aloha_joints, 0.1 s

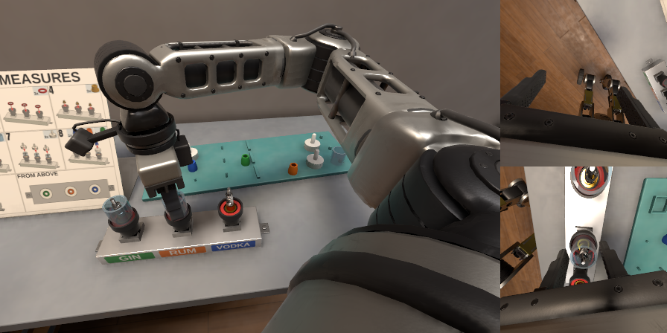R joints 96 47 -87 121 98 -94 7, 362 -155 995, 0 0 -100, 92 -38 0, 48. L joints 141 40 -123 83 -54 98 -145, 452 251 1178, 0 0 -100, 0 -100 0, 110. Torso joints 402. Base. Head -47 41. Camera 97 -62 1284, 51 -56 -65, -74 -68 0
[2.453, 0.696, -2.139, 1.453, -0.944, 1.715, -2.530, 1.00, 1.679, 0.819, -1.521, 2.112, 1.702, -1.643, 0.122, 0.44, 0.402, 0.000, 0.000, 0.000, -0.826, 0.709]

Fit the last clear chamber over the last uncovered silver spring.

[2.453, 0.696, -2.139, 1.454, -0.944, 1.715, -2.530, 1.00, 1.691, 0.819, -1.510, 2.109, 1.720, -1.655, 0.122, 0.44, 0.402, 0.000, 0.000, 0.000, -0.826, 0.709]
